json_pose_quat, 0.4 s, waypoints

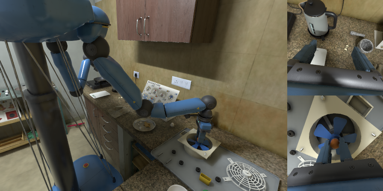R 389 -657 823, 0 0 -100, 85 53 0, 24. L 512 338 1009, 70 -12 -71, -16 -99 0, 94. Base. Camera -283 -775 1326, 73 57 -39, 63 -78 3
{"right": {"position": [0.389, -0.657, 0.823], "rotation": [0.000, 0.485, 0.875, 0.000], "gripper": 0.024}, "left": {"position": [0.512, 0.338, 1.009], "rotation": [0.033, 0.920, -0.075, 0.382], "gripper": 0.094}, "base": [0.000, 0.000, 0.000]}

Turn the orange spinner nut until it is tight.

{"right": {"position": [0.389, -0.656, 0.823], "rotation": [0.000, 0.816, 0.578, -0.001], "gripper": 0.021}}
